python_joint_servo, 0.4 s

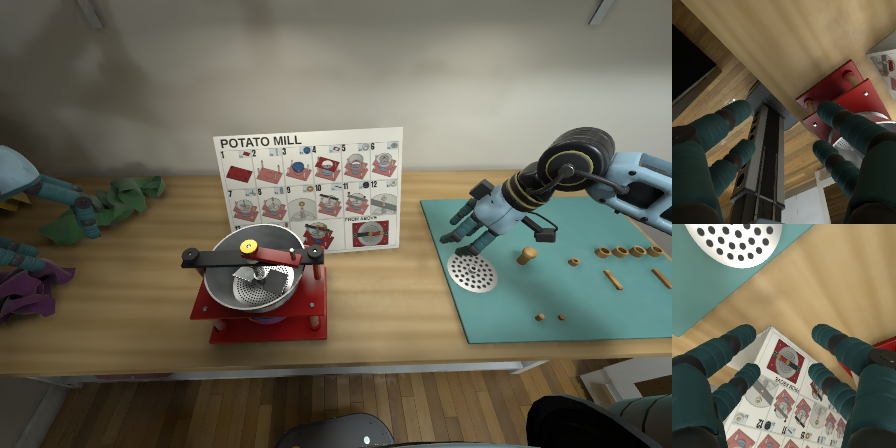R joints 93 92 -91 126 -84 72 78, 408 -307 1003, 23 25 -94, -72 70 1, 42, tips 19 -29 131, 19 29 131, -19 29 131, -19 -29 131. L joints 117 72 -95 106 -68 108 -10, 403 321 1128, -10 -9 -99, 67 -75 0, 50, tips 19 33 131, 19 -33 131, -19 -33 131, -19 33 131. Torso joints 714. Base. Camera 129 -13 1411, 64 -11 -76, -16 -99 0
right.servo_j([1.617, 1.605, -1.587, 2.206, -1.472, 1.255, 1.364])
right.gripper.move(0.042)
right.move_thumb(0.019, -0.029, 0.131)
right.move_index(0.019, 0.029, 0.131)
right.move_middle(-0.019, 0.029, 0.131)
right.move_ring(-0.019, -0.029, 0.131)
left.servo_j([2.034, 1.252, -1.655, 1.843, -1.191, 1.893, -0.177])
left.gripper.move(0.050)
left.move_thumb(0.019, 0.033, 0.131)
left.move_index(0.019, -0.033, 0.131)
left.move_middle(-0.019, -0.033, 0.131)
left.move_ring(-0.019, 0.033, 0.131)
torso.move(0.714)
base.move(0.000, 0.000, 0.000)

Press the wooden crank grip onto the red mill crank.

right.servo_j([1.534, 1.596, -1.611, 1.872, -1.558, 1.362, 1.373])
left.servo_j([2.071, 1.427, -1.672, 1.797, -1.244, 1.874, 0.390])
left.gripper.move(0.049)
left.move_middle(-0.019, -0.032, 0.131)
